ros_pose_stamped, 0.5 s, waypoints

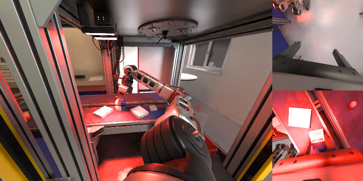R 345 -550 968, 34 5 -94, 16 -99 0, 43. L 305 460 1109, 0 0 -100, 0 100 0, 110. Base. Head -70 21. Camera 72 -87 1242, 32 -88 -36, -94 -34 0
right_pose: {position: {x: 0.3450, y: -0.5495, z: 0.9677}, orientation: {x: -0.982, y: -0.078, z: -0.172, w: 0.013}}
right_gripper: {position: 0.0426}
left_pose: {position: {x: 0.3048, y: 0.4605, z: 1.1087}, orientation: {x: -0.001, y: 1.000, z: -0.001, w: 0.002}}
left_gripper: {position: 0.1100}
base: {forward: 0.0000, left: 0.0000, turn_left: 0.000}
head: {pan: -1.222, tilt: 0.368}

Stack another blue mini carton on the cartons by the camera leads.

right_pose: {position: {x: 0.3447, y: -0.5496, z: 0.9542}, orientation: {x: -0.982, y: -0.078, z: -0.172, w: 0.013}}
right_gripper: {position: 0.0349}
left_pose: {position: {x: 0.3048, y: 0.4610, z: 1.1088}, orientation: {x: -0.005, y: 1.000, z: -0.001, w: 0.002}}
base: {forward: -0.0002, left: 0.0000, turn_left: 0.000}
head: {pan: -1.221, tilt: 0.368}
